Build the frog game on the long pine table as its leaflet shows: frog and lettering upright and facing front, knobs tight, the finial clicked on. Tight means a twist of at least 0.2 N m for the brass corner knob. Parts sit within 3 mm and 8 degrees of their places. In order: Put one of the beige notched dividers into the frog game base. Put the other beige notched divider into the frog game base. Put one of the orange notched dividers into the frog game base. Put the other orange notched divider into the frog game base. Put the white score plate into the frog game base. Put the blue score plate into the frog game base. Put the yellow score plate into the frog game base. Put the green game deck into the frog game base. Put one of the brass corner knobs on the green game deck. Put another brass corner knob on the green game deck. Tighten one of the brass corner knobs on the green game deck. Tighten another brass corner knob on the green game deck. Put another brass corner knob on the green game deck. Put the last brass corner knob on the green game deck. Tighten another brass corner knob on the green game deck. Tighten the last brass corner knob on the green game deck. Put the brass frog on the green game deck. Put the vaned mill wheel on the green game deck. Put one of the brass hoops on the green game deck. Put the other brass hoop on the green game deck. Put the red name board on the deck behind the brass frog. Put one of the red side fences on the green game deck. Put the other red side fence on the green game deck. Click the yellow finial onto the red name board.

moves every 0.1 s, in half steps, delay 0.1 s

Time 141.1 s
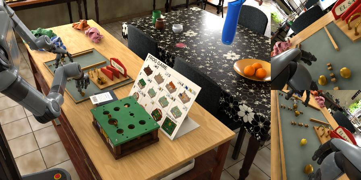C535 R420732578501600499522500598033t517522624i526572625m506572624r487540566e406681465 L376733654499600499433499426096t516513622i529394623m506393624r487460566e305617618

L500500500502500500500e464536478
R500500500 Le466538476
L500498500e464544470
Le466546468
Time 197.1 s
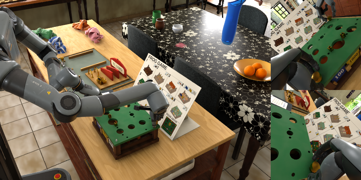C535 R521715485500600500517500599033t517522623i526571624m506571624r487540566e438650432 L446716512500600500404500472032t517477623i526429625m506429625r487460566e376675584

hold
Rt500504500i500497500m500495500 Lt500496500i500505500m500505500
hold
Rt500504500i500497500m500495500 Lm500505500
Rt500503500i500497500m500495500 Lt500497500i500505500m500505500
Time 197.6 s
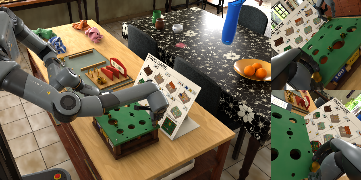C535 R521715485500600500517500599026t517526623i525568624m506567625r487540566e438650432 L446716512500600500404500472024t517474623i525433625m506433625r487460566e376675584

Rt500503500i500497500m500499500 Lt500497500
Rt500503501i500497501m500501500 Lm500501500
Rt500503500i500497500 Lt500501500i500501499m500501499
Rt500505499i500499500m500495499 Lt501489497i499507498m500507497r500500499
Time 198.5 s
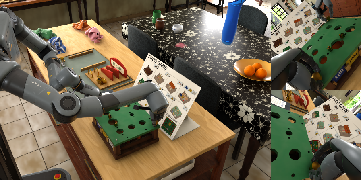C535 R521715485500600499524501597018t517531623i525564624m506565625r487540564e437651430 L446716512500600500402500478016t517470623i525437624m506437624r487460563e376674586

R500502502500596498500t502522492i499489497m500487495e442566478 L498500500500590502500t502478492i499513496m500512495r500500497
R502502502500596498500t503523492r500500497 L498500502500592502500t502481494i499511497m500511496r500500497
R502502502500600498500t503522492 L498500502500594500500t501484495i499510497m500509496
R502502502500602500500t502520493i499491497m500489496r500501497 L500500500498596500500t501487496i499509497m500508497r500499498
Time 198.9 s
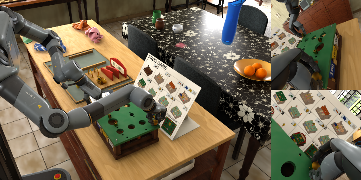C535 R521715485500600499585501552017t517531623i525564624m506564625r487541560e424666426 L445716513500600501414500550017t517470623i525436625m506437625r487460559e380656604

R502502502498594500500t502517494i499492497m500490496 L500500502498588502500t501489497i499508498m500507497
R504502502498586500500t502515495i500493498m500491497r500501498 L500500502500580502500t501490497i499507498r500499499
R502502500498580498500t502514496i500495499m500492497r500501499 L500500502500576502500t502487497i499508498m500508497r500499499
R502502500498578500500t502517495i500495499m500492497r500501499 L502500504500572502500t502485496r500499499
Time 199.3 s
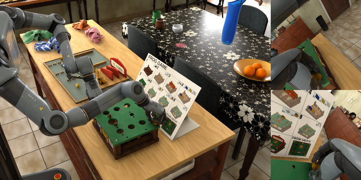C535 R521715486499600501599501486018t517529623i525563624m506563625r487542557e422671439 L445716513500600501462499593018t517471623i525437625m506437624r487459558e394635606

R502502500498576500500t502518495i500494498r500501499 L502500504500570500500t502482495i499510497m500510497r500499499
R502502500496584500500 L502500502502578500500t501483495r500499499
R502502500496594502500t502517495e539456594 L502500502502588502500t501485496i499510497m500509497
R502502500498572502500 L502500500500570502500t500486496i499509497
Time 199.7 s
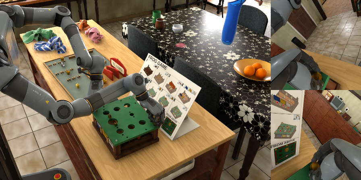C535 R522715486500600500572501430018t517530623i525564624m506564625r486543556e428666457 L445716514501600501519499598017t517470623i525437625m506437625r486457556e402632597

R502500500498532500500 L502500500498532502500t500488497i499508498m500507497
R500500500 Lt500489497i499507498
Lt500490497m500506497
Rt502515496i500495499m500492497 Li500506498
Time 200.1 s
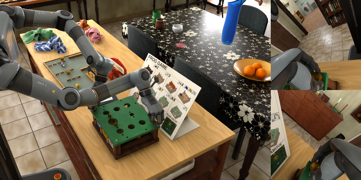C535 R522715486500600500553500415018t516530623i525563624m506564625r486543556e430663461 L446716514500600499541501591018t517471623i525437625m506437625r486457556e404634595

Rt502512497i500497500m500493498 Lt500491498m500505498
Rt501509498m500495499 Lt500493499i500504499m500504499
R500504498500496500500t500503499i500499499m500498499 L500502500502498500500t500498500i500501500m500501500
R498504498500492500500t500499500i500500499m500500499 L498502502502494500500t500501500i500499500m500499500
R498504498500490502500t500499500i500501500m500501500 L498502502500490500500t500501500i500499500m500499500
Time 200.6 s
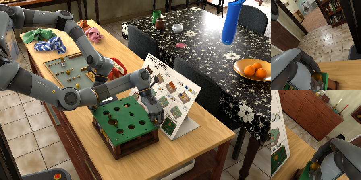C535 R522715486500600500555500417019t517529623i525564624m506564625r486543556e429664460 L445716514500600500540500592019t517472624i525436625m506436625r486457556e404634595

R498504500500484502500t500498500i500502500m500502500 L498504500500484500500t500502500i500498500m500498500
R498502500500468500500t500498500i500503500m500503500 L498502500500468500500t500503500i500498500m500498500
R498500500500450500500t500495500i501506500m500507500r500499502 L498500500500450500500t500505500i501493500m500494500r500501502
R500498498502436500500t500496500m500505500r500499505e481522429 L498500500500440500500i501494500m500494499r500501505
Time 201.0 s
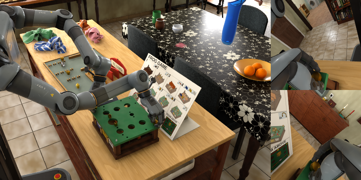C535 R521716485499600499570500429025t517526624i525567624m506567625r486543556e427668453 L445717514500600501521499598025t517475624i525434625m506433625r486457556e401632599

R500500498502428500500i500503501r500500506 L498500498500434500500t500502500i500496500r500501505
R498502498502424500500r500499505 L498498496498432500500m500499500r500501505e462520533
R498500498502422500500r500499505 L498498496498432498500r500501505
R500498498502420500500r500499504 L498500498500430498500r500501505
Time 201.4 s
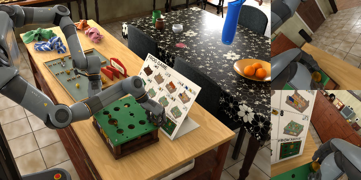C535 R521716485499600499597500477032t516523623i526571625m506571625r487541563e423671437 L445717513499600501471499596033t517477624i526429625m506428625r487459562e393635606

R500498500502416500500r500499503 L498500496500426498500
R500498498504404502500e514464437 L502502498500414498500
R502496496504398502500 L504500498500410498500
R504496496504402500500 L502500498500412498500
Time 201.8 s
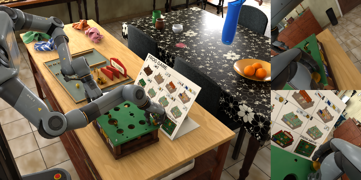C535 R521716485499600498590501544032t516523623i526571625m506571625r487540566e425664425 L445716513499600500422499562032t517477624i526429625m506429625r487460566e381656604

R502498498502408500500 L502502500502414498500
R502496498502408502500 L504502500502416498500
R504496500502406502500 L502500500502416500500
R502494504504428502500 L502500500502436500500e504540440
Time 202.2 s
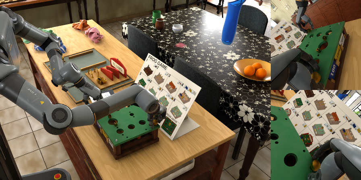C535 R521716484500600498547502588032t516523623i526571625m506571625r487540566e432656426 L445716512500600499401500510032t517477624i526429625m506429625r487460566e377668595

R500494504504464502500 L500500500502468500500
hold
hold
hold
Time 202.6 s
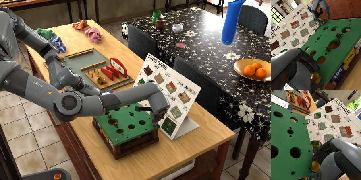C535 R522715484500600500515500599032t516523623i526571625m506571625r487540566e438651434 L446716512500600500402500481032t517477624i526429625m506429625r487460566e377673587

hold
Rt500503500i500496500m500497500 Lt500497500i500504500m500503500
Rt500505500i499494500m500494500 Lt500495500i499506500m500506500
Ri499494500 Li499506500
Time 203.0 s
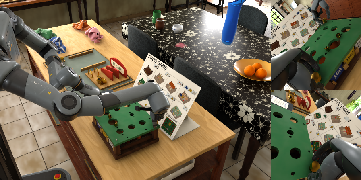C535 R522715484500600500515500599029t517524623i526569625m506570625r487540566e438651434 L446716512500600500402500481029t517476624i526430625m506430625r487460566e377673587

Rt500504500i500495500m500494500 Lt500496500i500505500m500505500
Rt500504500i500499499m500497500 Lt500496500m500501500
Rt501506498i500494498m500496498 Lt500497499i500503499m500503499
Rt502515495i499489496m500493496r500500497 Lt501486495i499509497m500509496r500500498
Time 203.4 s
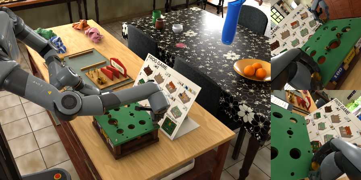C535 R522715485500600500515500599021t517528624i525566625m506564625r487540566e438651434 L446716512500600500402500481021t517472624i525435625m506434625r487460566e377673587

Rt502521492i499486496m500490495 Lt503475491i499514495m500514494r500500497
R500498498500506500500t503524491i499484495m500488495r500500497 L498500500500508500500t502482494i499510497m500510496
R500498498498540500500t503528489i499482494m500487494r500500497 L498500500500544500500t502482494i499510497m500511496r500500497
R500500498496576500500t504529488i498481494m500486494r500500497 L498500500500584500500m500510496r500500497e503444574
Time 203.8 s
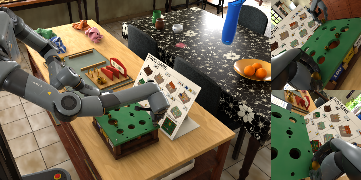C535 R522716485499600499528501596017t517531623i525565625m506563624r487540563e436653431 L446716512500600500400500495017t517470623i525437624m506436624r487460563e377671591

R498500500498590498500t504528489r500500497e443556452 L496500500500602500500
R498500500500592498500t503525490i499483494m500488495r500500497 L498500502500606500500t502480493i499511496m500512495r500500497
R500500500502590498500t503521492i499486495m500490496 L498500502500602500500t502479492i499512496
R500502500500586498500t503517494i499488496m500492497r500501498e465546520 L498500502498598502500t502480493r500499497
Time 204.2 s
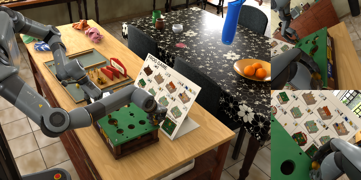C535 R521715485499600499577501564017t516531623i525564625m506563624r487540559e428661424 L445717513500600501420499560017t517469623i525437624m506436624r487460560e380658603

R500502500500580498500t503514496i499490497m500494498r500501498 L498500502498590502500i499511497
R500502500498570500500t502513496i499491497m500495498 L500500502498576500500t502481494i499510497m500511496r500499498
R500502500498562500500t502513497i499491498r500501499 L502500502500568500500
R500502500498560500500t502514496 L502500504502568502500t502483494i499509497m500510496r500499499
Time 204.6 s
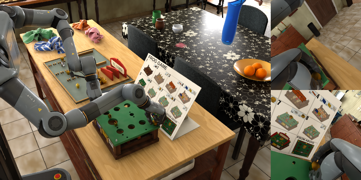C535 R521715485500600500600500506018t516529623i525564625m506563624r487541557e422670433 L445717513500600500478500597017t517470623i525438624m506436624r487458557e396631605

R500502500498562500500t503517495i499489497m500493498r500502499 L502500502502572502500t501484495e528506468
R500502500498566500500 L502500502500576502500i499509497e516546465
R500502500498574500500t502516495i499490497m500494498 L500498502498564502500m500509497
R502502502498586500500t502515496i499491497m500495498 L500498500500534502500
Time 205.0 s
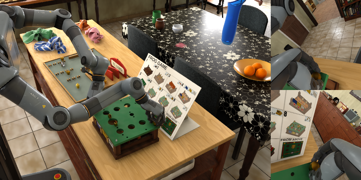C535 R521715485499600500589500455018t517529623i525564625m506562624r486543556e423671446 L445717514500600500530500595017t518470623i525437624m506436625r486458557e401635597

R500502502498574500500t502513496m500496498
R500500502498538500500i499493498
R500500500 L500498500500500500500
Rt503516496i499491498m500495498 Lt500485496i499508498
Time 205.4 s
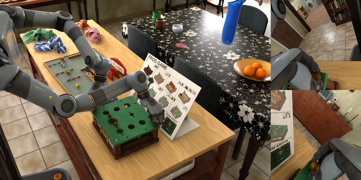C535 R521715485499600499569500428018t516529623i525563625m506562624r486543556e427668456 L445717514499600500534500594017t518470623i525437624m506436625r486458557e402635596

Rt503518494i499490497m500494497
Lm500508497
Rt503517495m500494498 Lt500486496i499507498
Lt500488496m500507497
Lt500489497i500506498
Lt500490497m500506497
Rt503516496i499491497m500495498
Rt503515496 Lt500488497m500507497
Rt503512497i499493498m500496498 Lt500490497m500506498
R500502500500498500500t501505499i500497499m500499499 L500498500500498500500t500496499i500502499m500502499
R500502500500496500500t500499500i500501500m500501500 L500498500500494500500t500501500i500499500m500499500
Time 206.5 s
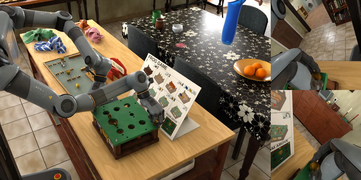C535 R521715485499600499570500428018t516529623i525564625m506562624r486543556e427668456 L445716514499600500533500594018t517471623i525437625m506435625r486458557e402635597

R500502500500492500500t500499500i500501500m500501500 L500498500500490500500t500501500i500499500m500499500
R500502500500486500500t500498500i500502500m500502500 L500498500500486500500t500502500i500498500m500498500
R498500500502470500500t500498500i500502500m500502500 L500500500500472500500t500502500i500498500m500498500
R498500500502454500500t500495500i501506500m500507500r500499501e488514449 L498500500500454500500t500505500i501494500m500495500r500500501e484482527
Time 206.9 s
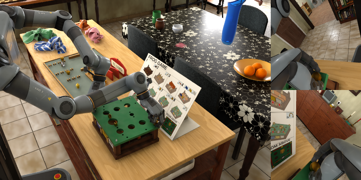C535 R521716485499600500579500438023t516526623i525566625m506565624r486543556e425670452 L445716514499600500520500598023t517473623i525434625m506433625r486458557e400635599

R498500498500440500500m500507500r500499505 L498500500500442498500i501493500m500496500r500501505
R498498498500430500500t501497500m500505500 L498500498500436498500i500495500
R500498498502426500500r500499505 L498500498500432500500r500501505
R500500498502422500500r500499505 L496500496498430500500r500501505
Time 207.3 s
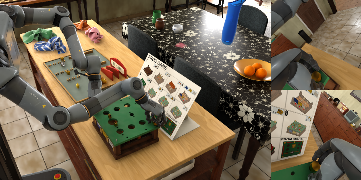C535 R521716485500600499599500484033t516522623i526571625m506571624r487542561e422671438 L445716514499600501472499596032t517477623i526428625m506429625r487459562e395632605

R500500498502418500500r500499505 L498500496498426498500i500501500r500501505
R500498498502412502500r500499504 L500500498500420498500
R500496498502404502500 L502500498500412498500
R502496498502400500500 L502502498502408498500
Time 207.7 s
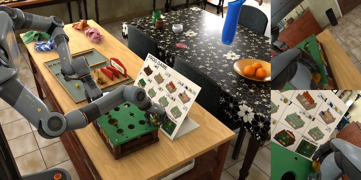C535 R521716485499600498591501541033t517522623i526571625m506571624r487541566e422668429 L445716513499600500428499570032t517477623i526429625m506429625r487460566e386646607

R502496498502402500500 L502502498502410498500
R502496498504412502500e549444511 L504500500502418498500
R502494500504446502500 L502500502502450498500
L500502502502482500500
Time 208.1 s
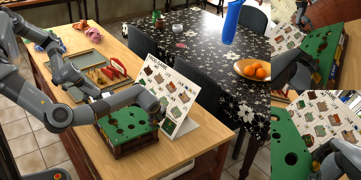C535 R521716484501600499544501590033t517522623i526571625m506571624r487540566e432656426 L445716512500600500401500513032t517477623i526429625m506429625r487460567e377667596

R500498502
hold
hold
hold
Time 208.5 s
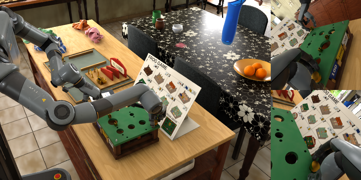C535 R521715484500600499543501590033t517522623i526571625m506571624r487540566e433656427 L445716512500600500401500512032t517477623i526429625m506429625r487460567e377667596

hold
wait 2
L500502500
hold
hold
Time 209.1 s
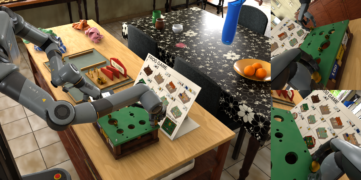C535 R521715484500600499543501590033t517522623i526571625m506571624r487540566e433656427 L445716512500600500401500512032t517477623i526429625m506429625r487460567e377667595

hold
Rt500504501i499494500m500496501 Lt500496500i500505500m500506500
hold
Rt500504500i499494500m500495500 Li500505500m500506500
Rt500506500i500499500m500494500 Lt500497501i500505500
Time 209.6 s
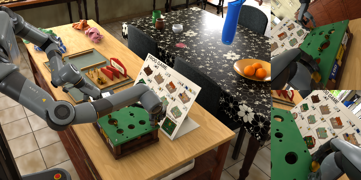C535 R521715485500600499543501590026t517525624i525567625m506568625r487540566e433656427 L445716512500600500401500512024t517474623i525433625m506433625r487460567e377667595

Rm500494500 Lt500497500i500505500m500500499
Rt500504500m500495500 Lt500497500i500501500
Rt500501499i500497499m500498499
Rt501514496i499490498m500493497r500500499 Lt501488497i499508498m500508498r500500499
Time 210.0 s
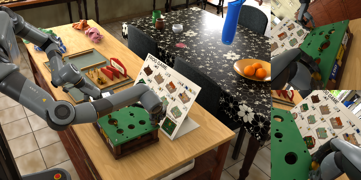C535 R522715485500600499543501590020t517529624i525567625m506564625r487540566e433656427 L445716512500600500401500512021t517471624i525435625m506433624r487460567e377667595

Rt503526490i499484495m500486493r500500497 Lt502475491i499515495m500514495r500500497
Rt504534485i498480493m500482491 Lt504466485i498520492m500519492
R498500500500504500500t504527489i499484495m500486494r500500497 L498498498500504500500t503473489i499516494m500514494r500500497
R498498500500514500500t503523492i499486496m500488495r500500497 L498498500500514500500t503477492i499513496m500512496r500500497
R498500500500530500500 L498498500500530500500r500500497e506474526
R498500500498548500500r500500497 L498498500500548500500r500500497
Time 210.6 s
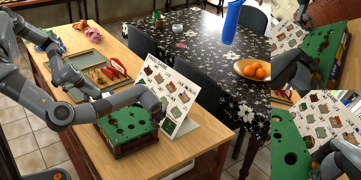C535 R522715485500600500550500587017t516531623i525565625m506563625r487541562e431657425 L445717512500600500402500519017t517469623i525437625m506436624r487460562e378665598

R498500500498568500500t504527490i499485495m500486494r500500497 L498498500500566500500
R500502500500582498500t505530487i499483494m500485493 L496498500498578500500r500499497
R500502500500590498500t506533485i499482493m500483492r500501497 L496500500498582500500t502474489i499515494m500513494e543412535
R500502500500588500500 L498500500500580502500t502471488i499517493m500515493r500499498
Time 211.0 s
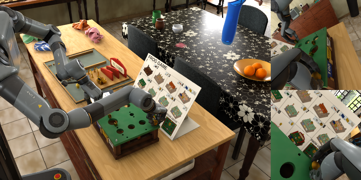C535 R521715485500600500587500549016t515531623i525564625m506563624r487541559e424665425 L445717513500600500424500565016t518469623i525437625m506436625r487459559e384650607

R500502500498586500500 L498500500500578502500t503468486i498519493m500516492r500499498
R502502500498582500500t508533485r500501499 L498498500500574502500t502470487i499517493m500515493e563400488
R502502500498578500500 L498498502500568502500t500476491i499514495m500512495r500499499
R500500498498574500500 L500498502500566502500t499474489i499516494m500513494e542462469
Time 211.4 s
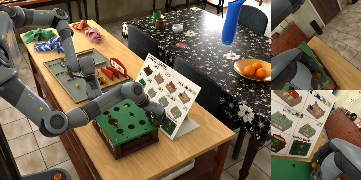C535 R521715486499600500599501488016t511531623i525563624m506563624r487542557e423670437 L445717514500600501472499596015t521468623i525437625m506437624r487458556e397629604

R500500498498562500500t513534485i499485495r500501500 L498498500500556500500t498469486i498519493m500515493
R500500498498534500500 L496498500500532500500
R500500500498512500500 Lt496469486
R500500500t515534485i499483494m500485493
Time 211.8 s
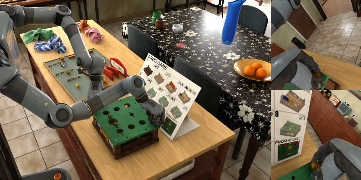C535 R521716485500600500589501455015t510531623i525563624m506561624r486543556e424670444 L445717514500600500503500600014t522468623i525438624m506437624r486457556e400629601

hold
R500500502500510500500 L500498502500510500500
R500500502500530500500 L500498502500532500500t495470486
R502500506498540500500t513534484i498481493m500491495 L500498500500542502500
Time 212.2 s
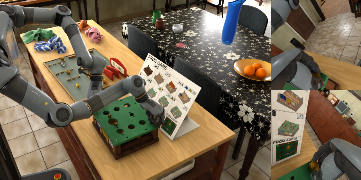C535 R521715484499600500587500451014t513531623i525564625m506557623r486543557e425670445 L445717514500600500506500600014t522468623i525439624m506437624r486457556e400630601

R505500508498530500500 L506498502500530500500i499513495m500516493
R507500508500514500500i498479492m500497498 L510496499500516500500t497470486i499509496m500518492
Rt512531485i498477491m500501501 L510496499500506500500t498472487i500504498m500520491
R504500506502502500500
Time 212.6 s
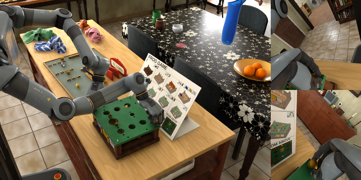C535 R521716485499600499575500434009t514534622i525566625m506552620r486543557e426668451 L444717514499600500529500596008t518466622i524447621m506434625r486457556e402633597

hold
hold
R509500507500498500500t508519493i499485495 L512496497500498498500t498483493i500502499m500513495
R511500507500494500500t501503499i500497499 L512496495500494498500t500497499i500501500m500503499
